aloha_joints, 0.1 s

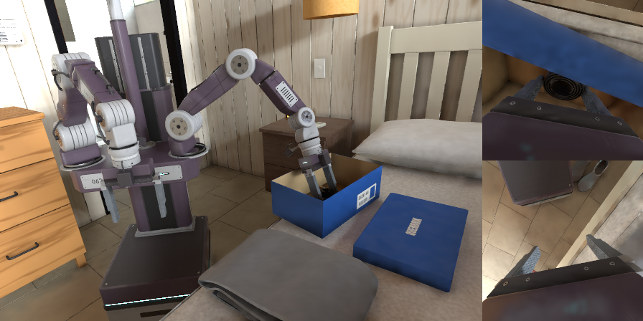R joints -38 37 83 0 60 38, 399 81 639, 0 0 -100, 0 100 0, 110. L joints 73 44 99 43 24 -68, 271 628 551, 36 22 -91, -67 74 -9, 88. Torso joints 322. Camera 1081 320 1025, -93 5 -37, 9 99 -8
[1.272, 0.769, 1.729, 0.754, 0.416, -1.180, 0.80, -0.668, 0.640, 1.457, 0.001, 1.045, 0.668, 1.00, 0.322]

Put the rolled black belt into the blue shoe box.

[1.272, 0.769, 1.728, 0.751, 0.417, -1.177, 0.96, -0.668, 0.640, 1.457, 0.001, 1.045, 0.668, 1.00, 0.322]
